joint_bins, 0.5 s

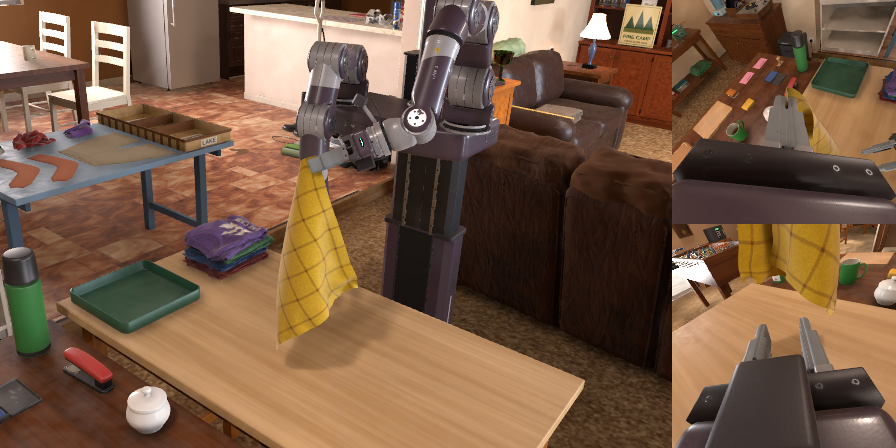R joints -19 80 55 63 -21 -97 -6, 413 16 985, 75 64 -17, 64 -77 -1, 38. L joints 11 13 54 77 -84 -54 -167, 562 100 1291, 55 -72 -42, -82 -39 -41, 2. Torso joints 977. Base. Camera 1546 858 1711, -75 -53 -40, -60 80 5

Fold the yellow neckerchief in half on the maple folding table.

128 128 128 128 128 128 128 102 117 119 118 138 116 166 149 0 128 128 128 128
